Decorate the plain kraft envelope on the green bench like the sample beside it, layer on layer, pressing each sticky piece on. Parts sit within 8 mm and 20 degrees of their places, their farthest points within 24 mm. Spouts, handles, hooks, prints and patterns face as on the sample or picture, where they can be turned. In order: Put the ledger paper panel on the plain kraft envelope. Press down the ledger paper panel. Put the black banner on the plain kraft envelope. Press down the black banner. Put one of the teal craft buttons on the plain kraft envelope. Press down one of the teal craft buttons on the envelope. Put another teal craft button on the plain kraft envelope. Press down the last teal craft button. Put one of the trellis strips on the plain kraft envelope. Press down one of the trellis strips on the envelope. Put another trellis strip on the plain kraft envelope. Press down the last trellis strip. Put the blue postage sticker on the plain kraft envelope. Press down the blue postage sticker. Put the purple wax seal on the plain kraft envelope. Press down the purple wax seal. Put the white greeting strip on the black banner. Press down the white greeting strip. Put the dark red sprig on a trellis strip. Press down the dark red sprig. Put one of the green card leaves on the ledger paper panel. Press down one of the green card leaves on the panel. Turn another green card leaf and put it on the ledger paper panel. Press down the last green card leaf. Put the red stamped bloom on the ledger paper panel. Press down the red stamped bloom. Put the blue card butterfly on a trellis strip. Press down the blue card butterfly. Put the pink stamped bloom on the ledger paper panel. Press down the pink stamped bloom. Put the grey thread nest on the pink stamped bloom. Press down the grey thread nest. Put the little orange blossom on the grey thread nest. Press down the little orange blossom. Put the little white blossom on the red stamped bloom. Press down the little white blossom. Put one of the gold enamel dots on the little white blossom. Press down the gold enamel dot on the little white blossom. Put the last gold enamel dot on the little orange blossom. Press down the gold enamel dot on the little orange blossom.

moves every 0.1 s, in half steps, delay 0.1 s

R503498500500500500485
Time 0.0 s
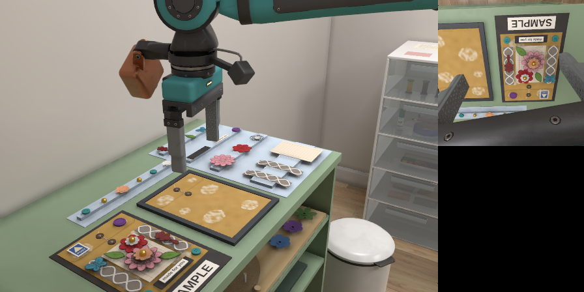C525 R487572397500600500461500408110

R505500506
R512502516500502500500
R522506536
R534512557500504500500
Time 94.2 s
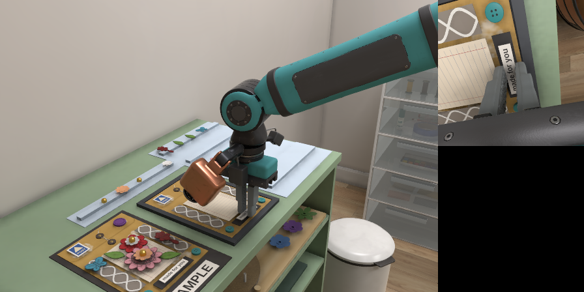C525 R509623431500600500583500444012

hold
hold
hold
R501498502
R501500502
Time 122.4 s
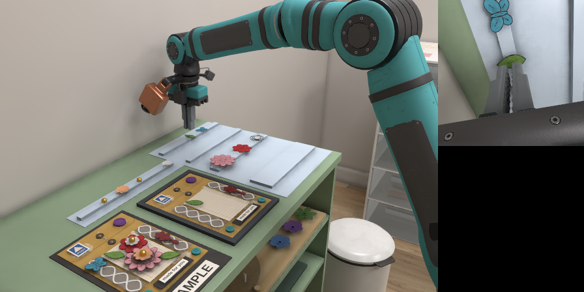C525 R472617533500600500583500444005

R500518497500500500540
R502522499
R502524499
R502522499
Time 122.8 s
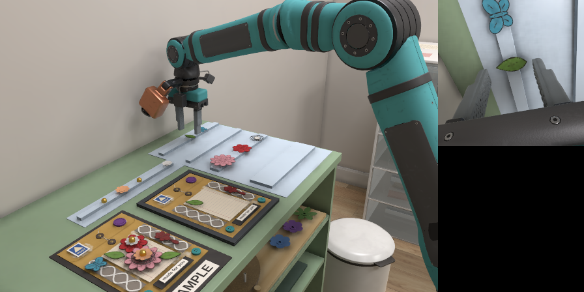C525 R472619533500600500583500444051

R500518497
R500512497
R500506497
hold
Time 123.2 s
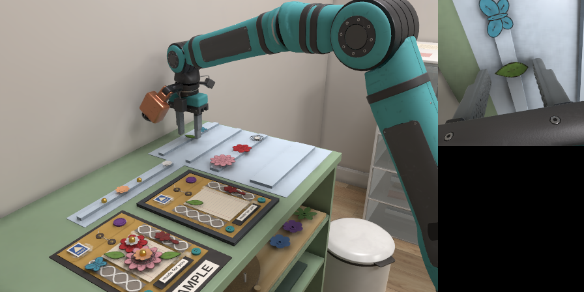C525 R472623533500600499583500444051

hold
R502498499
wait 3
R500496497500500500485
hold
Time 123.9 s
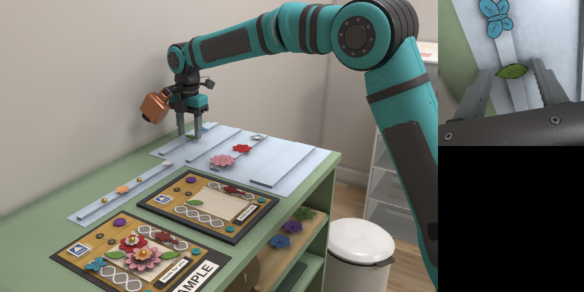C525 R472623533500600500583500444051

hold
hold
hold
R502488499500502500495
R502480496500504500500
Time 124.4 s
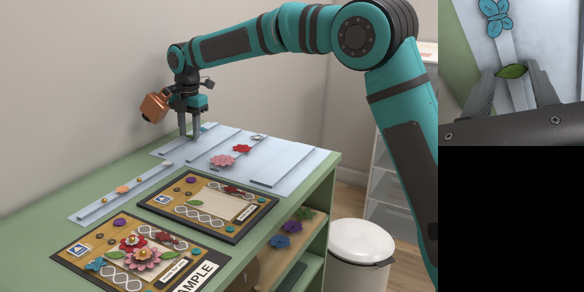C525 R472623533500600499583500444040

R506468488500514500500
R509460476502526499500
R515458459502540499500
R520462443500548500500
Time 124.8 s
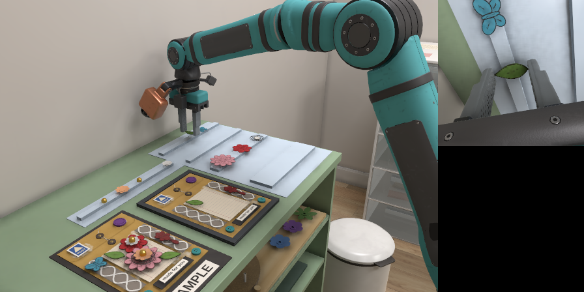C525 R473619531500600499578500438039

R527470428500552500500
R531478420500552500500
R533484413500554500500
R535490412500554500500
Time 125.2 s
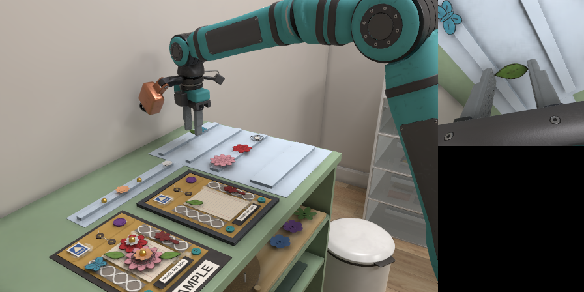C525 R477615521500600500559500419039

R533494411500554500500
R533496411500552500500
R533498411500552500500
R535498409500552500500
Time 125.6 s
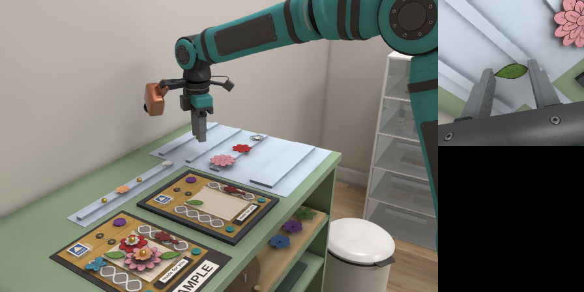C525 R482614508500600500534500406039

R535498409500554500500
R535496409500554500500
R533496411500554500500
R533498411500554500500
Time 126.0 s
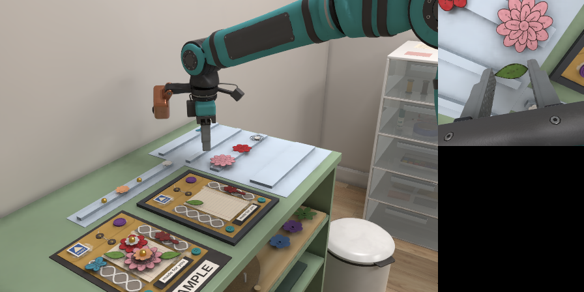C525 R487614495500600500506500400039

R533498411500554500500
R533498411500554500500
R533498411500552500500
R535496409500552500500
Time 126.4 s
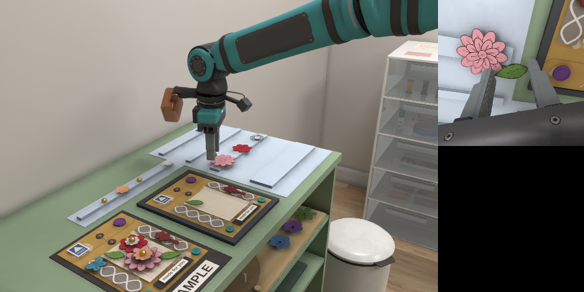C525 R492614481500600500478500403039

R533496411500552500500
R533496411500554500500
R533498411500554500500
R535498412500554500500
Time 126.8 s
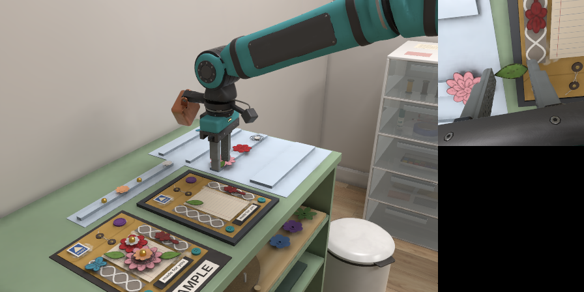C525 R496614468500600500452500412039

R533498411500552500500
R535498412500552500500
R533502416498554501500
R530504423498554501500
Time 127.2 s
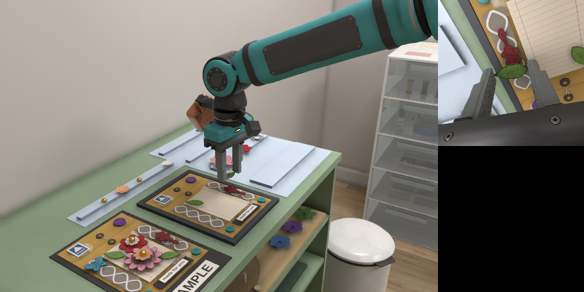C525 R501614455500600500429500429039

R526510434498554501500
R523516443500554500500
R518522457500552500500
R513526468500552500500
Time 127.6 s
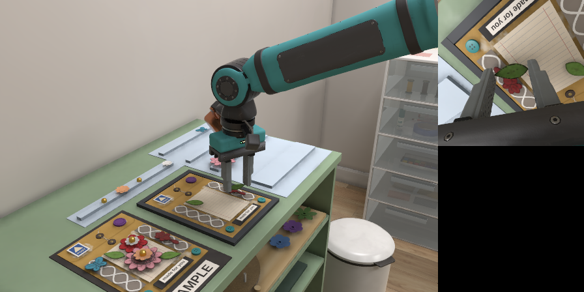C525 R505616445500600500412500452039

R509524478500548500500
R505522486500542500500
R504520492500530500500
R502518496
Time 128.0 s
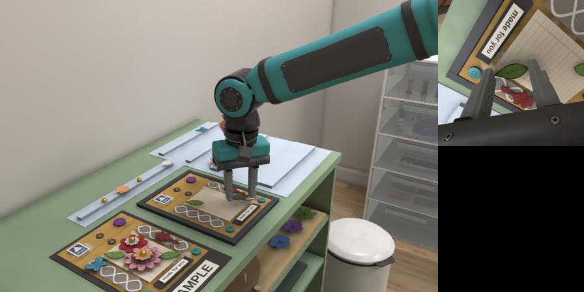C525 R506620441500600500403500476039

R502514499
R502510499
hold
R502502499
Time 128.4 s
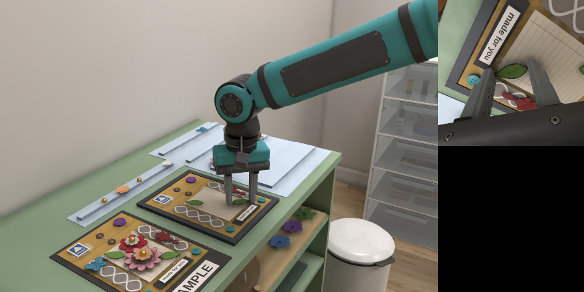C525 R506623441500600500402500481039

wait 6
R503498500
hold
hold
R503498500500500500510
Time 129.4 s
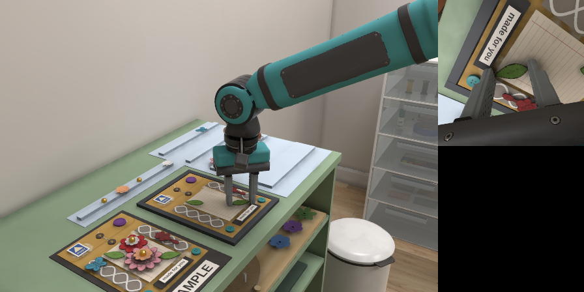C525 R506623441500600500402500481039

R502498499500500500506
hold
hold
R500496500
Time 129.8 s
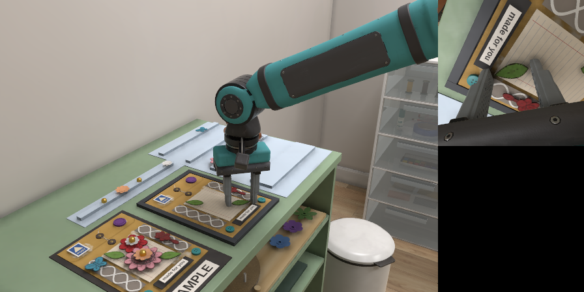C525 R507623441500600500402500481045

R500490500
R500486500
R502488499
hold
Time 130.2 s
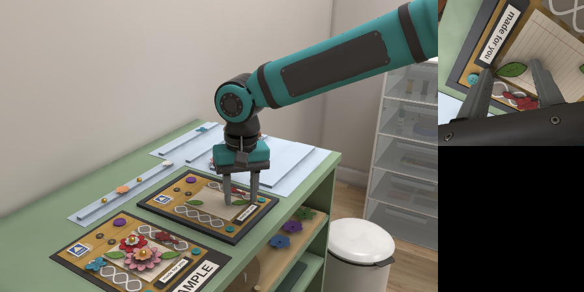C525 R506622441500600500402500481045

hold
hold
R502498499500500500462
hold
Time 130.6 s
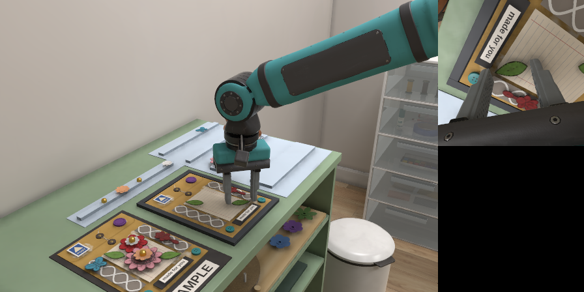C525 R506622441500600500402500481042

hold
hold
hold
R500504500
R500508500
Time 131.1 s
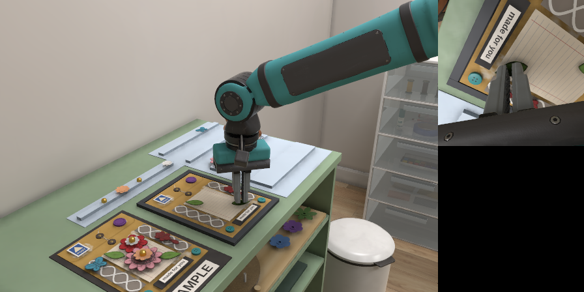C525 R506622441500600500402500481005

R500510500
R502510499
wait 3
R502486499
R503468500500498500500
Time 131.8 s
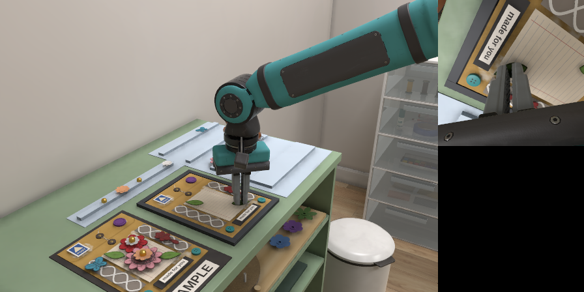C525 R506623441500600500402500481005

R503456508500486500500
R504450519500472500500
R504460539500458500500
R503470558500452500500
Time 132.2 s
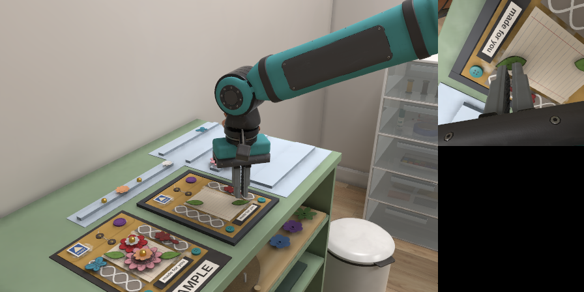C525 R506618442500600500403500475005

R504480576500448500500
R506486585500446500500
R508492591500446500500
R507494594500446500500
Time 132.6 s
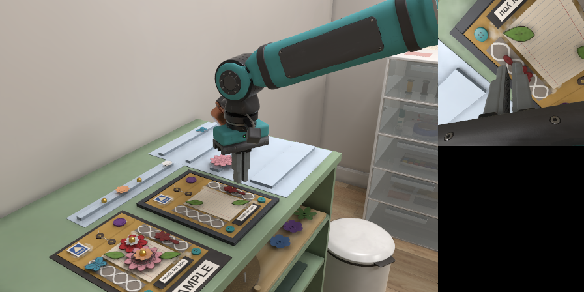C525 R507614452500600500413500451005

R506498595500446500500
R505498598501444502500
R507498597503444500500
R507498597503444500500
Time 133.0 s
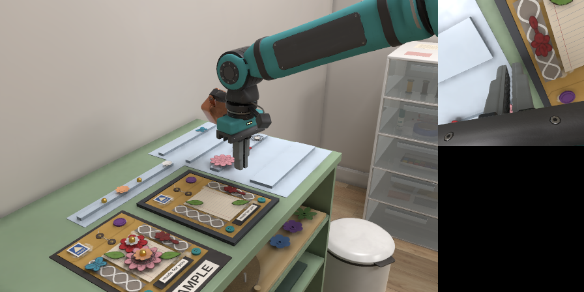C525 R508614467500600499430499428005

R506498595502446499500
R507498597500446500500
R506498595500446500500
R506498595500446500500
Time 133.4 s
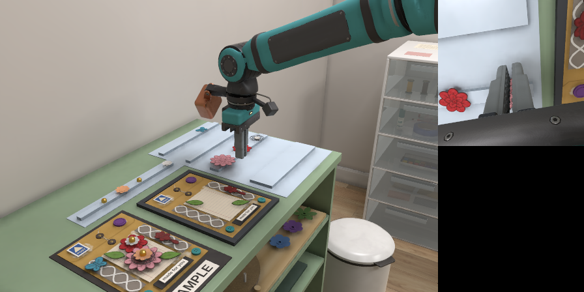C525 R508614482500600500454500411005

R506498595501446502500
R506500595501444502500
R507502590501444502500
R507504580502444499500
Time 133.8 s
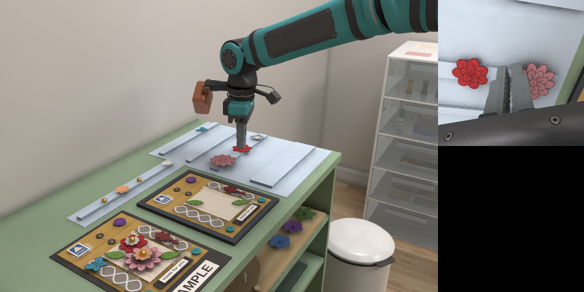C525 R509614496499600499481499402005

R504508566502446499500
R504508552502446499500
R502508536500450500500
R502506523500456500500
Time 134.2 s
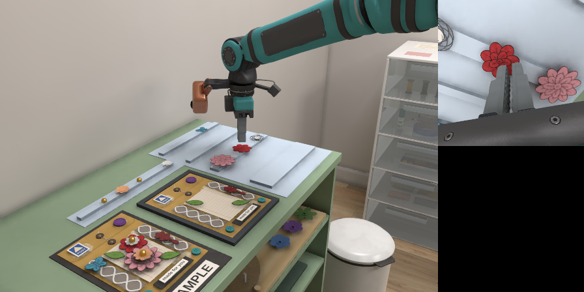C525 R510615508500600500510500401005

R501504512500470500500
hold
hold
hold
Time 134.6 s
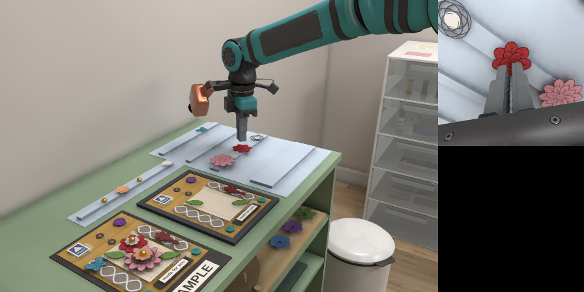C525 R510617511500600499529499404005

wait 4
R502496496
hold
hold
R500502497500500500540
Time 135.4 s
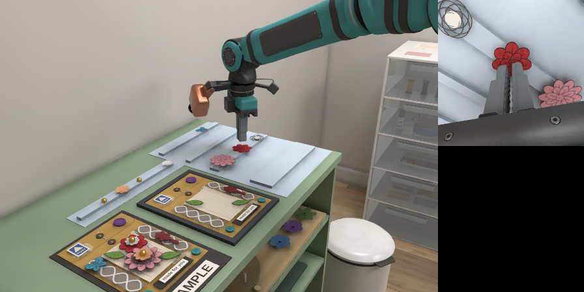C525 R510617511500600499530499405005

R500510497500500500540
R502518499500500500540
R503524498500500500533
R503524498
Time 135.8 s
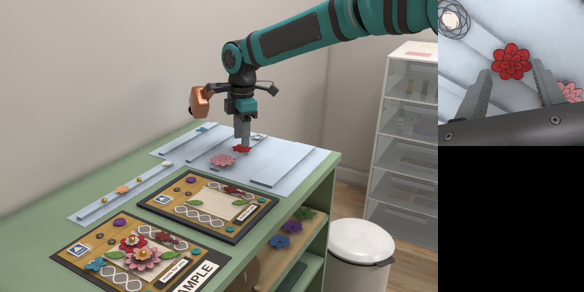C525 R510618511500600499530499405059

R502524499
R502518499
R502514499
hold
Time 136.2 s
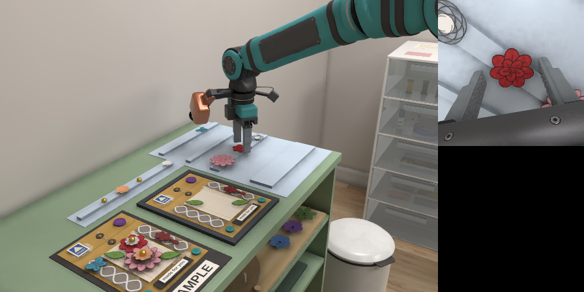C525 R510622511500600499530499405063

hold
hold
hold
R500498497501500502484
hold
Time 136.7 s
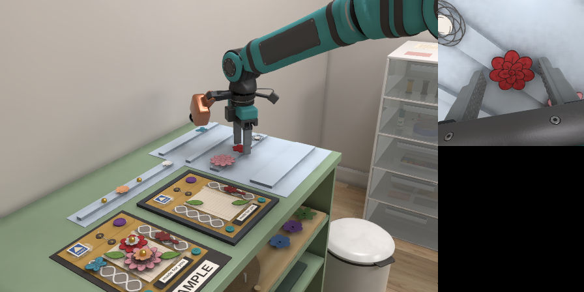C525 R510623511500600499530499405063

hold
hold
R500496497
R500488497500500500494
R499480496
